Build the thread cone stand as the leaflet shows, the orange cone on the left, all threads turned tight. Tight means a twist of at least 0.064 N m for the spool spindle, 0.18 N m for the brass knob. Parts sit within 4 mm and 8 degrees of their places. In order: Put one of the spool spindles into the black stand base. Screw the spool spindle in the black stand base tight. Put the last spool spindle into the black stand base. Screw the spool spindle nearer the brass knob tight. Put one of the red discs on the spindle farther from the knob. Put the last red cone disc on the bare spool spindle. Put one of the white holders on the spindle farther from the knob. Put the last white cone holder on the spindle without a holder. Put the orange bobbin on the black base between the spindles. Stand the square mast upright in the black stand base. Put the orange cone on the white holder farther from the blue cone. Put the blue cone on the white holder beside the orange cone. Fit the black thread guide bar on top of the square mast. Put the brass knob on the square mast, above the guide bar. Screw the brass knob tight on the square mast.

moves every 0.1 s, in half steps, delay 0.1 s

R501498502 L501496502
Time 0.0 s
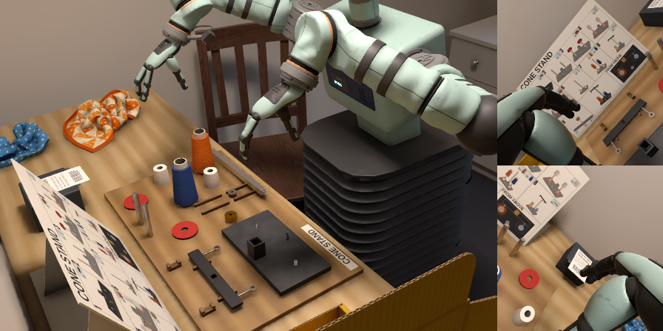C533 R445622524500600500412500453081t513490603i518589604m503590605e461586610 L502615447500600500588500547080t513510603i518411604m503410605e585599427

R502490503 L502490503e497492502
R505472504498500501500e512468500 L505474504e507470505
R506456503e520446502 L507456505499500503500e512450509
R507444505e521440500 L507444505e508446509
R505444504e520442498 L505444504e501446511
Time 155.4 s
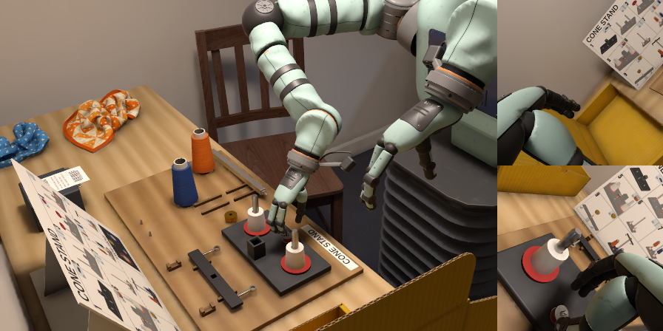C533 R510666455500600500425499433035t512515604i519562605m505563605e503588532 L541595384500600500589500547080t513510603i518411604m503410605e629573368

hold
R501496506
R500494532t500504500i500499500m500498500
R499492558501502502500t500501500m500499500
R496490581504506502500t500503500m500499500
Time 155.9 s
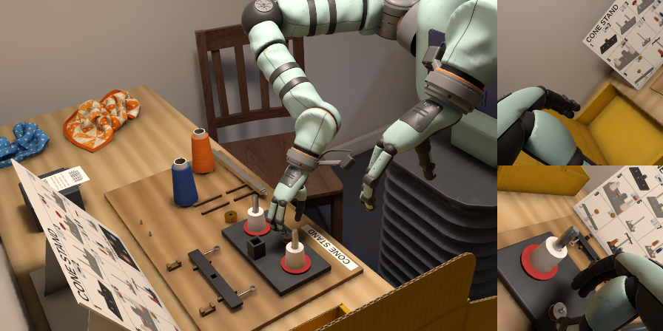C533 R510666457500600500425499433034t513516604i520562605m505563605e503587535 L541595384500600500589500546080t513510603i518411604m503410605e629573368

R492490595504506502500t500499500
R483490599504506502500e505480585
R476492599504506502500e511478588
R467494595504506502500e517482594
R460494592503506501500e525484587
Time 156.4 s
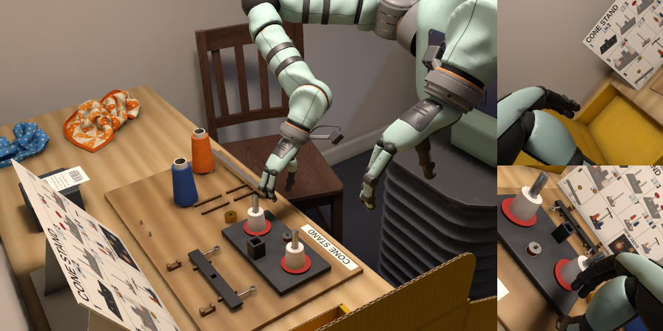C533 R507664479497600502422499437032t513517604i519561605m505562605e503583557 L541595384500600500589500546080t513510603i518411604m503410605e629573368

R458494591505506501500
R458494591505506501500
R457496589504506502500
R453498587502506503500
R448506583504506502500
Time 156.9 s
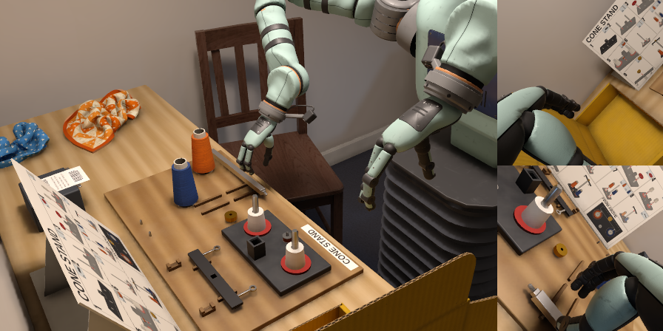C533 R494663507496600506419500442032t513517604i519561605m505562605e513579581 L541595384500600500589500546080t513510603i518411604m503410605e628573368

R446512575504506502500e525496532
R453514559504506502500e514496517
R466510540
R482504522
hold
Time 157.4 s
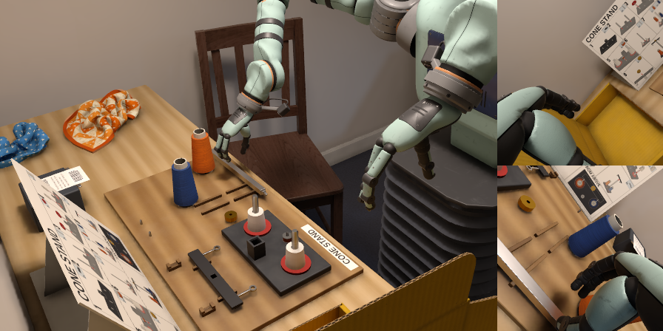C533 R481666524494600508416500445032t513517604i520561605m505562605e519578591 L541595384500600500589500547080t513510603i518411604m503410605e628573368

hold
hold
hold
R502496499500502500500
R502510499t500504500i500496500m500496500
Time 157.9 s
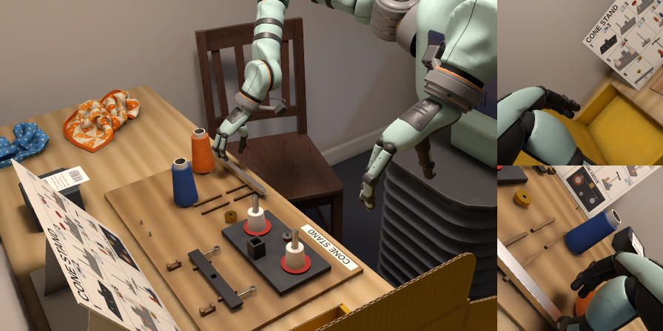C533 R480667526494599509416500446032t513517604i519561605m505562605e520578592 L541595384500600500589500547080t513510603i518411604m503410605e628573368

R500534500500502500500
R500548500t500501500i500501500m500500501
R502546499500502500500t500504500i500499500m500498500
R502530499t500501500m500499500
R503510501t500502500i500499500
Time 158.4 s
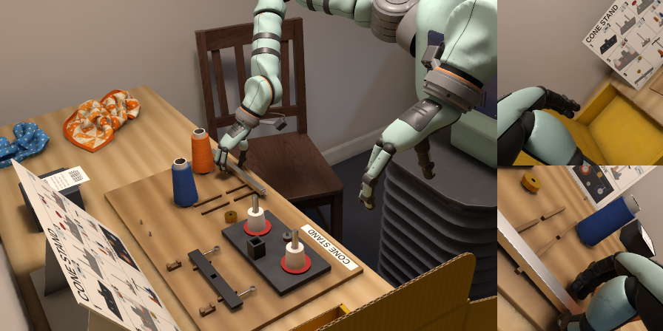C533 R480677525495599509415500447026t513520604i520559605m505559605e516583589 L541595384500600500589500547080t513510603i518411604m503410605e628573368

Rt501507499i500496500m500496499
R503496501t500501500i501500500m500499500
Rt500504499i500498500m500497499
Rt499501501i500497501m500496501
Rt500502500i500496500
Rt500502501i500495500m500496501
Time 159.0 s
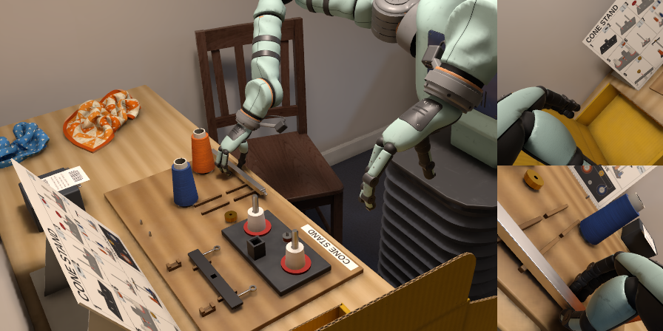C533 R480678525495599509415500447019t513524604i520556605m505555605e516584588 L541595384500600500589500547080t513510603i518411604m503410605e628573368

Rt500498500i500494500m500494500
Ri500495500m500494499
Ri500495500m500494499
Ri500494500m500500499
Ri500495500
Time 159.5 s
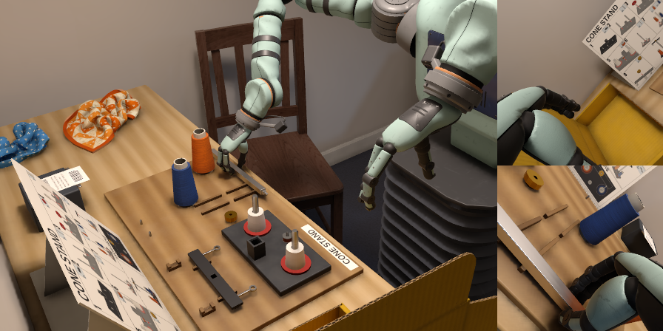C533 R480678525495599509415500447013t513523604i520549605m505548606e516584588 L541595384500600500589500547080t513510603i518411604m503410605e628573368

Ri500494500
Rt501506499i499498498m500497499
Rt501512497i499496497m500494498
Rt502517496i498495497m499492498
Rt501515496
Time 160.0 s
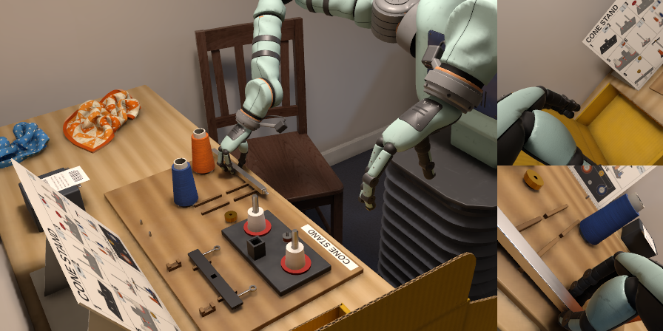C533 R480678525495599509415500447012t513522604i520545606m505548604e516584588 L541595384500600500589500547080t513510603i518411604m503410605e628573368

Ri498493498
Rt501513496m500494497
Ri499493497
hold
hold
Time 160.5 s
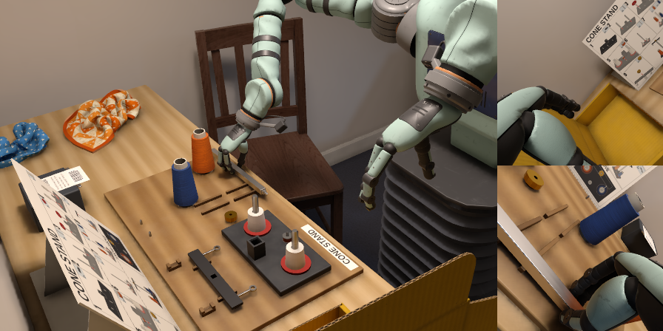C533 R480678525495599509415500447009t512524604i520546606m505546605e516584588 L541595384500600500589500547080t513510603i518411604m503410605e628573368

hold
hold
R502496499
hold
hold
hold
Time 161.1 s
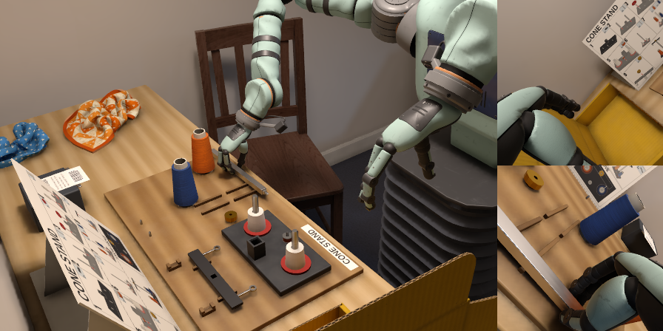C533 R480678525495599509415500447009t513524604i520546605m506546605e516584588 L541595384500600500589500547080t513510603i518411604m503410605e628573368

R503492501
R503484501
R503474501
R502466499
R503454498
R504446495497500499500
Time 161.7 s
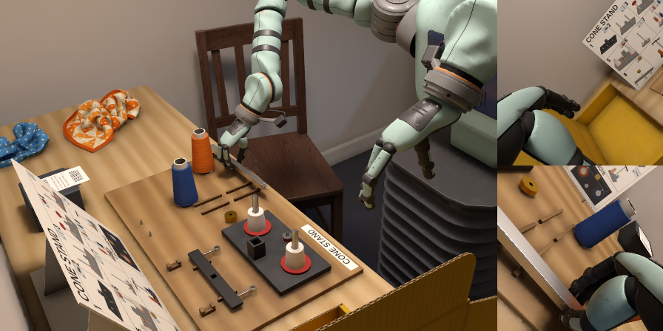C533 R480673525494599509415500447009t513524604i520546605m506546605e517582589 L541595384500600500589500547080t513510603i518411604m503410605e628573368

R514444476489500493500e510472506
R524446457480500486500e504476495
R529454442474500483500e500484496
R532464436469500483500e495496491
R531464434469500483500
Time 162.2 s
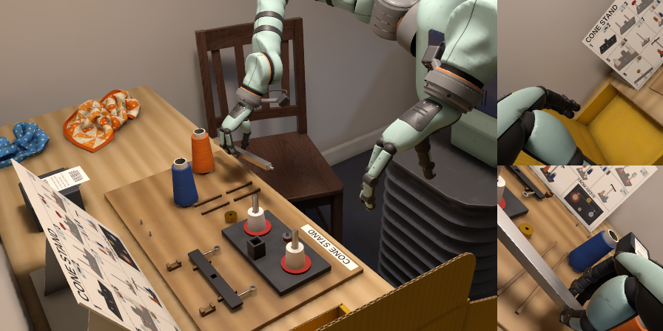C533 R484660516504600495415501447009t513524604i520546605m506546605e520576591 L541595384500600500589500546080t513510603i518411604m503410605e628573368

R533466433468500481500
R533466433468500481500
R534468435468500481500
R532468436468500481500
R534468435468500481500
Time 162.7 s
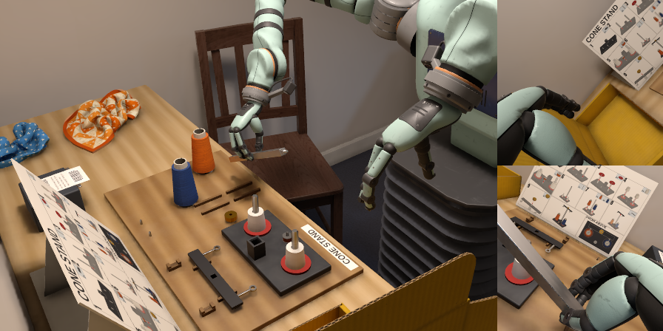C533 R494651496521592467415500448009t513524604i520546605m506546605e517576588 L541595384500600500589500547080t513510603i518411604m503410605e628573368

R534468435468502481500
R534468435468502481500i498494498m499493497
R534470435469500483500
R531470434468500484500
R530470435467500482500
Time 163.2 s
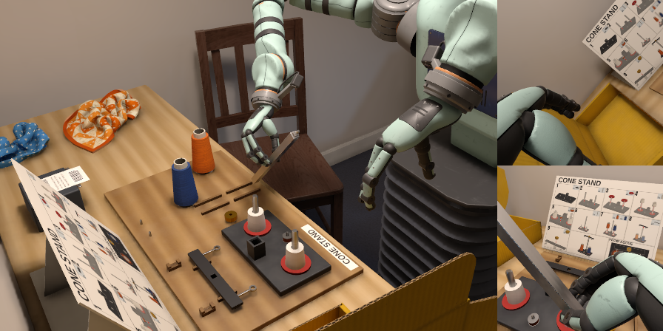C533 R503642477535574443415501448009t513524604i520546605m505546605e513583583 L541595384500600500589500547080t513510603i518411604m503410605e628573368

R528470436468500481500e483560475
R514472439468502481500e486562471
R495476443468502481500
R471482450467500482500
R453486458468500484500
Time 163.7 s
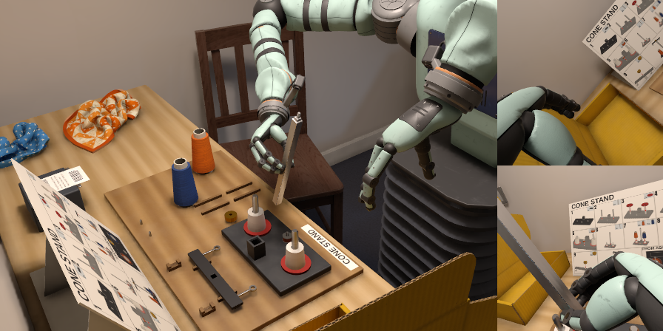C533 R508634459546546424414501448009t513524604i520546606m505546605e509599576 L541595384500600500589500547080t513510603i518411604m503410605e628573368

R441488462469502483500
R439492466472502484500
R454506476478502490500
R474516487484502493500
R489510497
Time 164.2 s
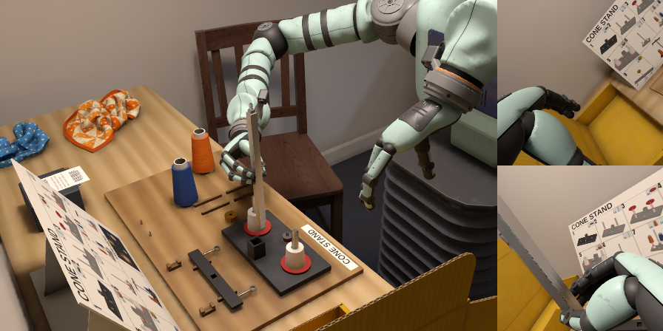C533 R494632448551518416415500448009t513524604i520546606m505546605e508614567 L541595384500600500589500547080t513510603i518411604m503410605e628573368

R498502501
hold
hold
R502510499502502503500
R501522497502504508500
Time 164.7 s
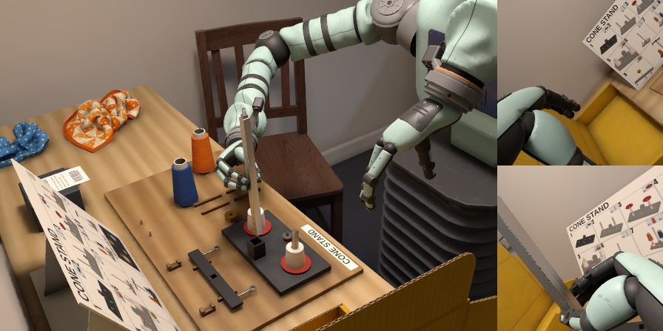C533 R492634447551514415414500448009t513524604i520546606m505546605e509617566 L541595384500600500589500547080t513510603i518411604m503410605e629573368

R500522500501504506500
R501516502m500493496
R501514502
R503512501
R504506502
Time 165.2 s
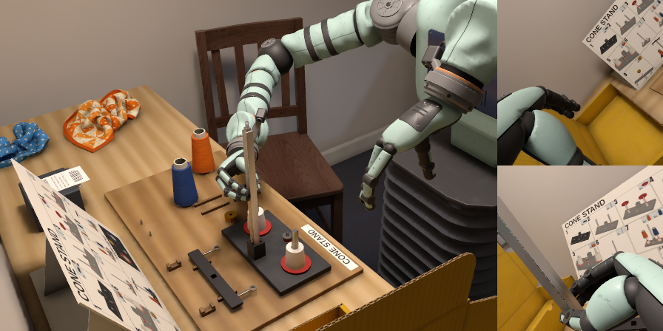C533 R492640446548517414413498450009t513524604i520546606m505546605e510622565 L541595384500600500589500547080t513510603i518411604m503410605e629573368

hold
R501498502
hold
R503498501
R501508502
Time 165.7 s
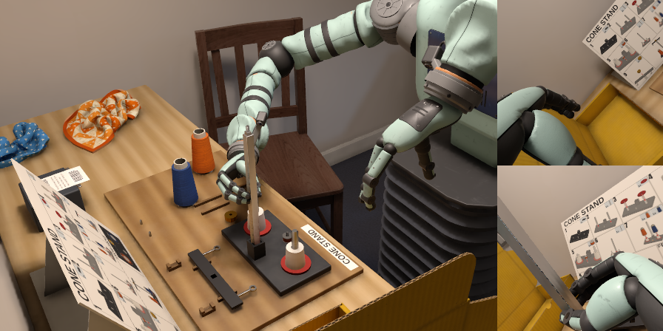C533 R492642446549517414413498450009t513524604i519546606m506546605e511623565 L541595384500600500589500547080t513510603i518411604m503410605e629573368

R501520502
R503524501
R503522501
R502512503
hold
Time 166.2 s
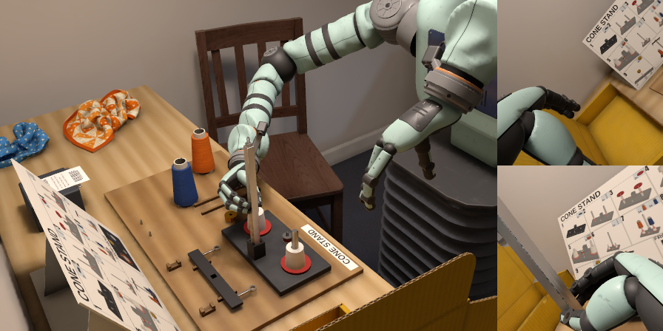C533 R492648446549517414413498450009t513524604i519546606m506546605e512627564 L541595384500600500589500547080t513510603i518411604m503410605e628573368

hold
hold
Rt500506499i500497499m499496498
Rt500499500i500499500m500499500
R501498502i500501500m500501500
Rt500499500i500502500m500502500
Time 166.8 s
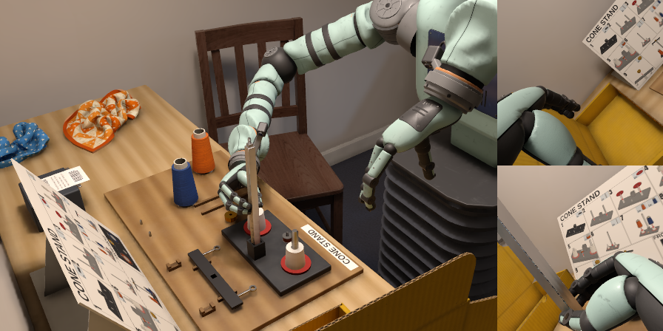C533 R492648447549517414413498450011t513523605i520547606m505546605e512627564 L541595384500600500589500547080t513510603i518411604m503410605e628573368

Rt500499500i500503500m500503500
Rt500498500i500503500m500503500
Rt500492500i500512500m500511500
R500496504t500488500i500516500m500516500
R492496518t500491500
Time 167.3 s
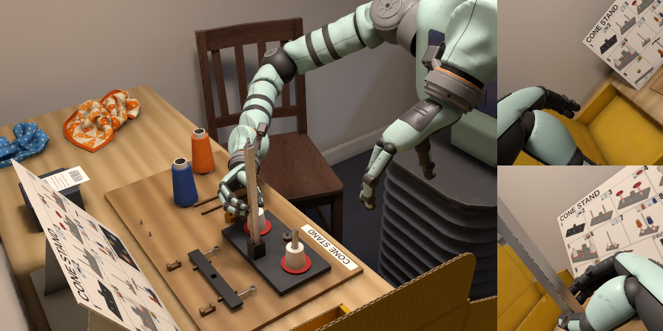C533 R492648447549517414413498450023t513518604i520554606m506554605e512627564 L541595384500600500589500547080t513510603i518411604m503410605e628573368

R482494538t500496500m500509500
R477484548
R476474546t500501500
R479470540
R484472532
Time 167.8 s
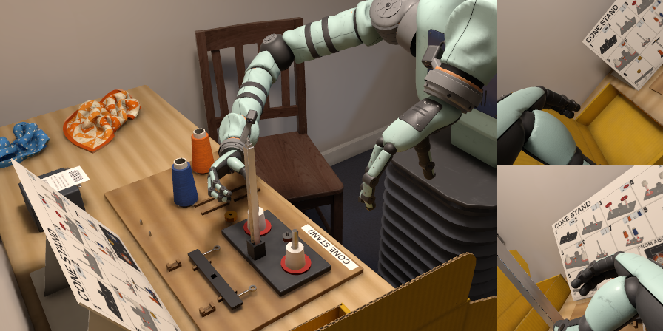C533 R487645456548517414413498450041t513512604i520565606m506565605e512621571 L541595384500600500589500547080t513510603i518411604m503410605e629573368

R492480518
R500492507
hold
hold
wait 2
Re491480492
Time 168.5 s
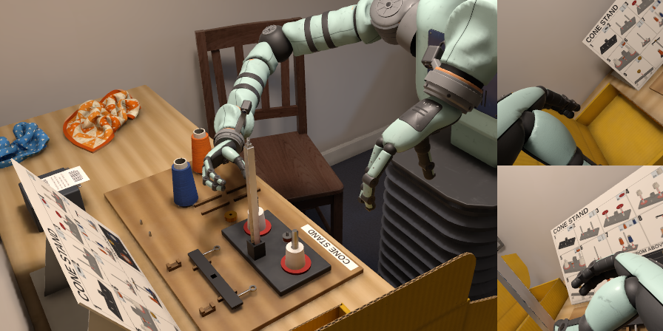C533 R484642460549517414413498450040t513513604i520565606m506566605e511616574 L541595384500600500589500547080t513510603i518411604m503410605e628573368

Re485466490
Re486464487
Re484460484
Re484454479
R497496515506502503500t500495500i500506499m500505500e489452493
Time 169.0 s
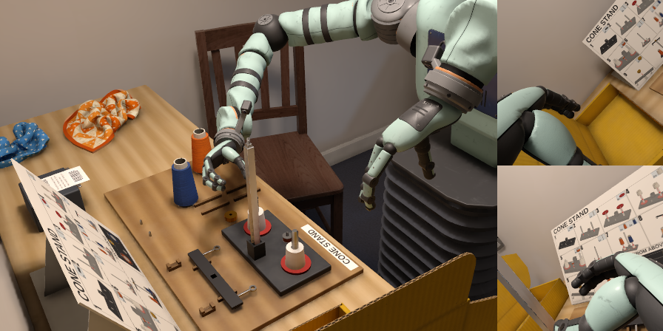C533 R484642460549517414413498450040t513513604i520565606m506566605e508608572 L541595384500600500589500547080t513510603i518411604m503410605e628573368

R490494538519504510500t500492500i500508499m500508500
R483496563532504516500t500493500i500508500
R479496581540506518500
R477496589544508521500
R475496590547508522500
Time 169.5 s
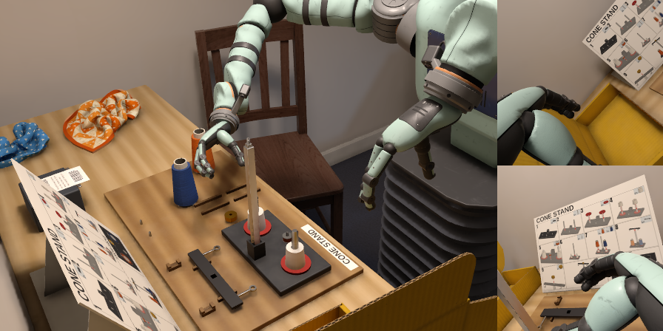C533 R479642475541544420411499454055t512506605i520574605m506573605e509592578 L541595384500600500589500547080t513510603i518411604m503410605e628573368

R476498587548506523500
R475498586548506523500
R479498576543506519500
R484498557533504513500
R488498544527504510500
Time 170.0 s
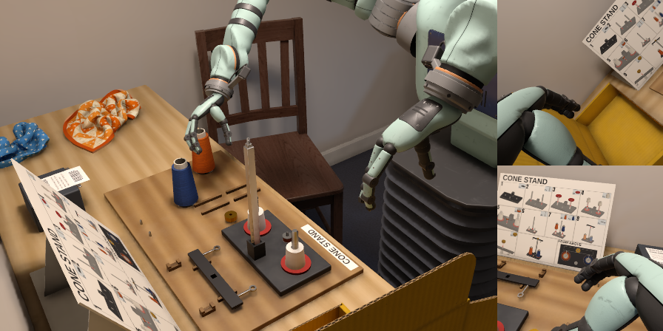C533 R472643499524579443408499460056t513505605i520574606m506573605e516569583 L541595384500600500589500547080t513510603i518411604m503410605e628573368

R487498542524504509500
R485498546527504510500e509470492
R484498553532504512500e512492514
R486500561536504511500e514508529
R482500570539506512500e513516532
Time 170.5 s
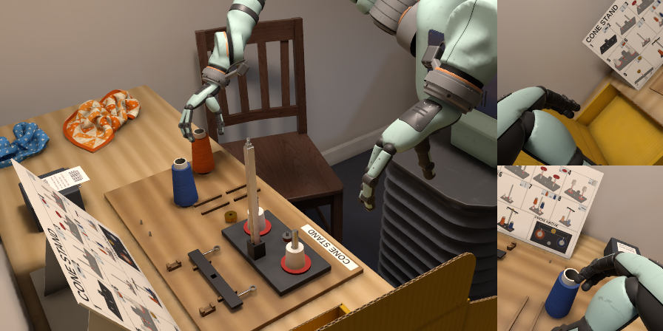C533 R467644511514591462407499463056t513505605i520574606m506573605e520560583 L541595384500600500589500546080t513510603i518411604m503410605e628573368

R477500577543506515500e512520530
R481502571541506516500e508520523
R483500556532506512500e505512513
R489498534520504507500e500508504
R498498513
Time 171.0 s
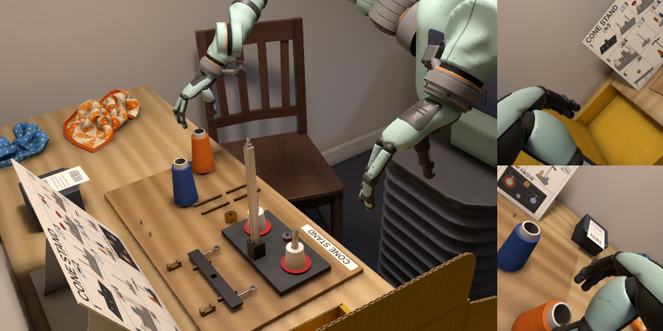C533 R461645531501600497405500469056t513505605i520574606m506573605e523565591 L541595384500600500589500547080t513510603i518411604m503410605e628573368

hold
R503496501
Rt500501500
R503510501t500502500m500499500
R502528499501500502500t500507500i500498500m500497500e486516492
R502538499t500501500m500498500e484522493
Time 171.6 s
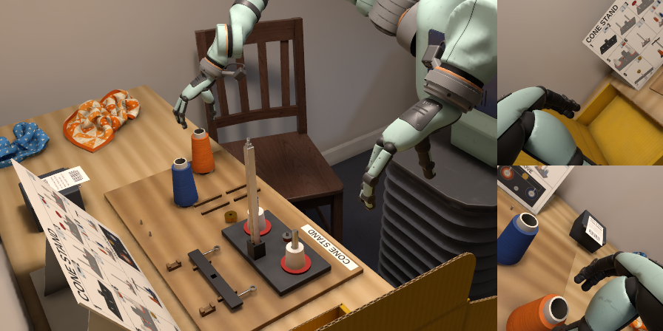C533 R461647532500600500405500469055t513506605i520574606m506573605e523566591 L541595384500600500589500547080t513510603i518411604m503410605e628573368

R502540499t500503500i500499500e484524493
R503536501t500498500i500499500e484526493
R501530502t500498500
R501518502500500500500
R503506501
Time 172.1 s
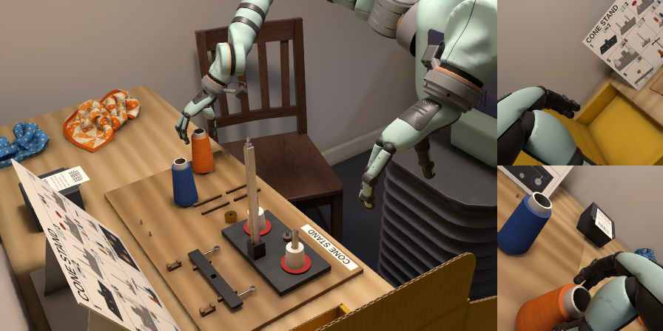C533 R460658532500600500405500469051t513508605i520572606m506571605e520572590 L541595384500600500589500547080t513510603i518411604m503410605e628573368

hold
Rt500501500
Rt500505500i500496500m500495500
hold
Ri500496500m500495500
Rt500504500i500496500m500495500
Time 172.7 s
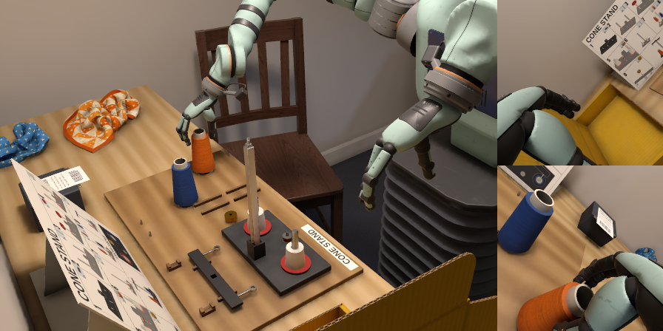C533 R460658532500600500405500469048t513509605i520570606m506569605e519572589 L541595384500600500589500547080t513510603i518411604m503410605e628573368

Rt500504500i500495500m500495500
Rt500504500i500495500m500495500
Rt500499500i500495500m500501500
Rt500503500i500499500m500499500
Rt501508499i500498499m500497499
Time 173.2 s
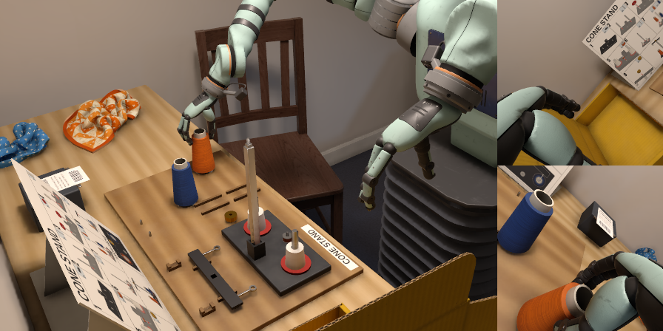C533 R460658532500600500405500469039t513512605i520565606m505564605e519572589 L541595384500600500589500547080t513510603i518411604m503410605e628573368

Rt501511498i500497499m500495499
Rt501508499m500497499
Rt500508499i499495500m500495499
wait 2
R503494501
R503488501
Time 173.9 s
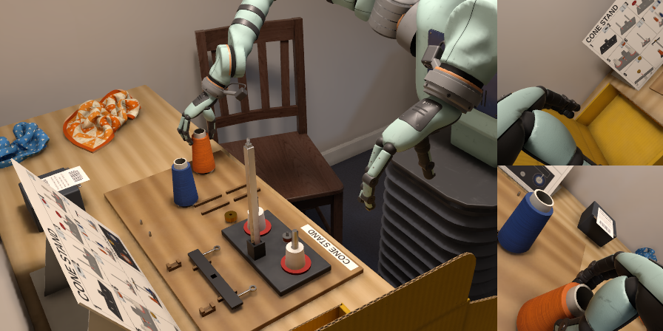C533 R460658532500600500405500469038t513513604i520564606m506564605e519572589 L541595384500600500589500547080t513510603i518411604m503410605e628573368

R503478498
R508464493500498500500
R515456487500494500500
R535462464500490500500t500510499
R552470442500486500500t500511499i500495499m500495499
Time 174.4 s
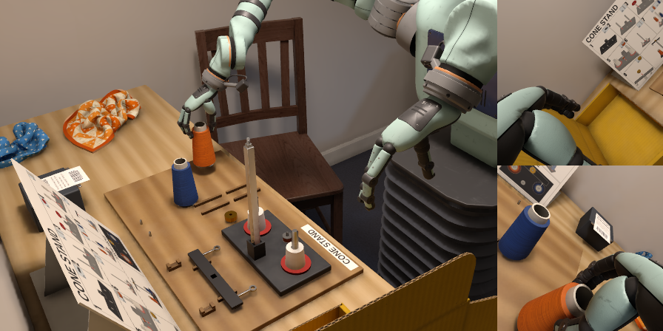C533 R462652531500600500406500467038t513513604i520564606m506564605e522570591 L541595384500600500589500547080t513510603i518411604m503410605e628573368

R563474432500484500500t501512498
R567476427500482500500m500494499e487482473
R567476427500482500500
R567474427500482500500
R566474426500482500500
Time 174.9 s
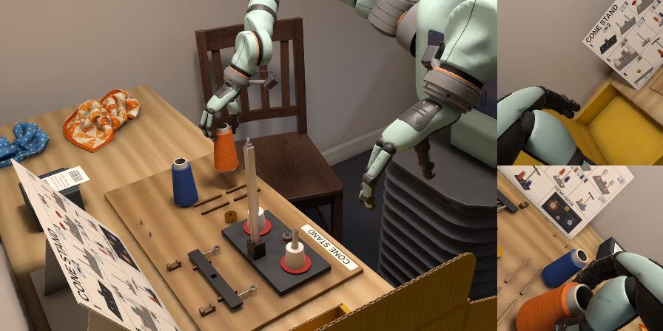C533 R478645512499600500412499453038t513514604i520564606m506564605e520566586 L541595384500600500589500547080t513510603i518411604m503410605e628573368

R566476426499482498500
R562476423499482498500
R558474421500482500500
R555474418500482500500e480474424
R551474416499482498500e484474419
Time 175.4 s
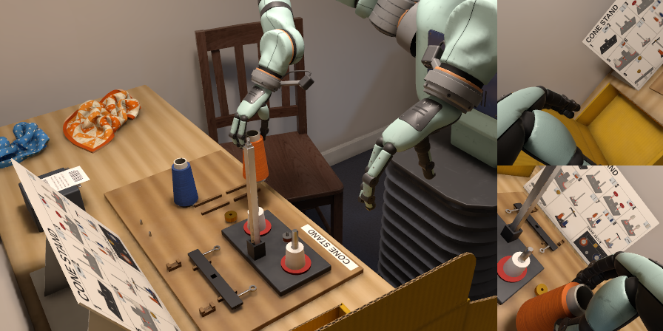C533 R494640493499600500420500440038t513514604i520564606m506564605e514562572 L541595384500600500589500547080t513510603i518411604m503410605e628573368

R544474412499482498500e487480417
R539474411498482501500e491486415
R534474409498482501500e496484417
R527474406497482499500
R521476407498482501500
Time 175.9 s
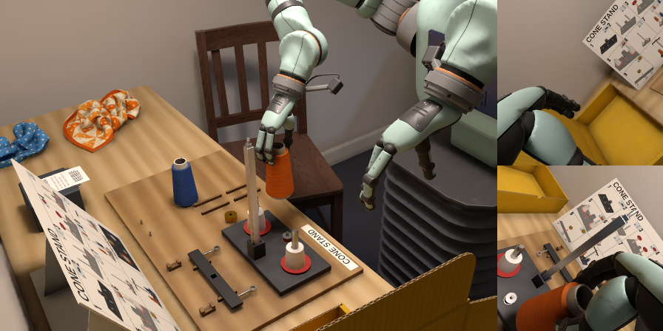C533 R507633466499600501433500426038t513514604i520564606m506564605e511555549 L541595384500600500589500547080t513510603i518411604m503410605e628573368

R516474408498482501500
R514476416498484501500
R513482426497486499500
R509496451497490499500
R502510476498494501500
